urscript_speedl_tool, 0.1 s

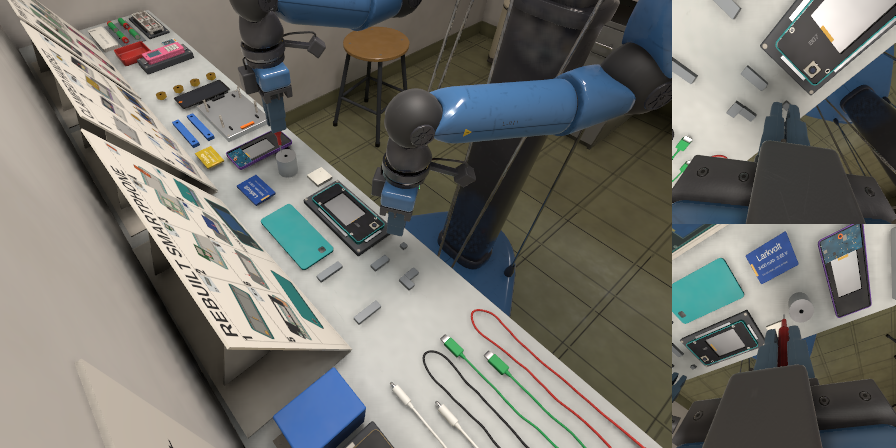R -124 447 609, 0 100 0, -43 0 90, 13. L 94 536 426, 0 100 0, 31 0 95, 6. Base. Camera 605, -2 78 63, 100 2 0

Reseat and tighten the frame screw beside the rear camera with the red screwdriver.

speedl(in_tool([0.000, 0.000, 0.000, 0.00, 0.00, 0.00]), a=5) # right
rq_move(255) # right
speedl(in_tool([0.155, 0.090, 0.036, 0.02, -0.03, 1.44]), a=5) # left
rq_move(233) # left
set_base([0.000, 0.000, 0.00])
